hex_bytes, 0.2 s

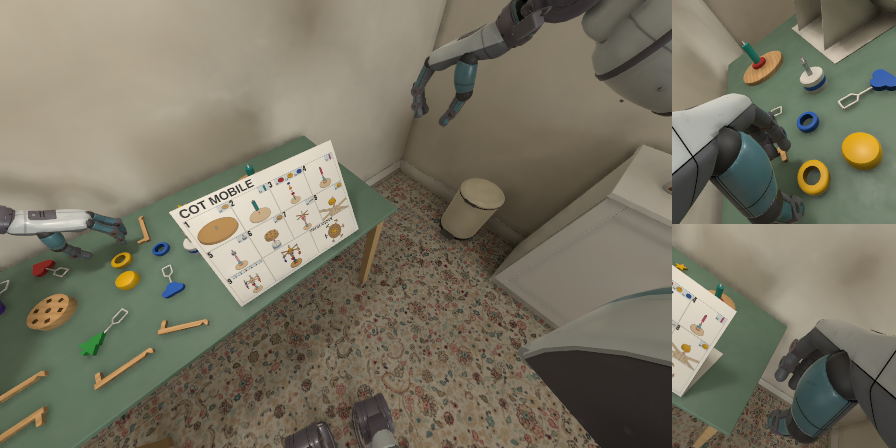R 224 267 509, 0 100 0, -68 0 74, 38, tips 21 29 153, 34 87 154, 9 87 154. L -669 556 326, -1 100 1, -77 0 -64, 63, tips 21 -16 153, 34 -100 155, 9 -99 154. Base. Head -20 54. Camera 629, 0 81 59, 100 0 0

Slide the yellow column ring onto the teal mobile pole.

800800800800800800AE28008008008008008008008008008867FE8B2800800800783800800800800800800800800800800800800800800
